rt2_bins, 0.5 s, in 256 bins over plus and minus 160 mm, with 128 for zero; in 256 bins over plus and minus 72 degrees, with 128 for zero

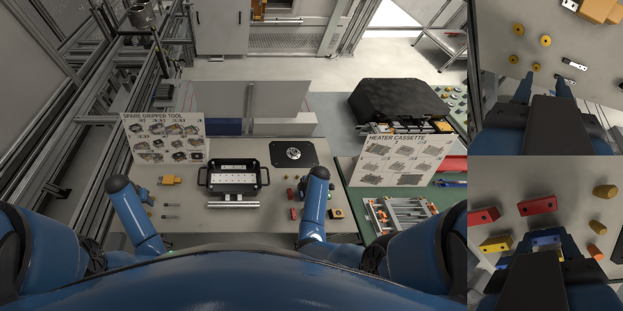R 415 -352 28, 0 0 -100, 100 0 0, 55. L 337 398 112, 0 0 -100, 17 -98 0, 48. Base. Head 0 58. Camera 99 0 906, 53 0 -85, 0 -100 0

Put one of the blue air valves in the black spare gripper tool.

0 129 134 155 128 128 128 141 128 128 128 128 128 128 125 128 128 128 128 128
